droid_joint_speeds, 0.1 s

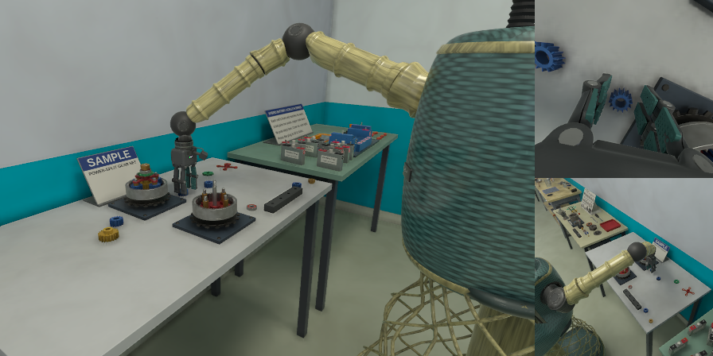R joints 115 31 27 79 -52 -51 -143, 870 -355 35, 1 0 -100, 25 97 0, 48. Torso joints 633. Base. Camera 385 744 483, 15 -93 -33, -98 -17 3

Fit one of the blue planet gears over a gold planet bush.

[-0.01, 0.06, 0.04, 0.00, 0.04, 0.01, -0.06, 0.93, 0.000, 0.000, 0.000, 0.00]
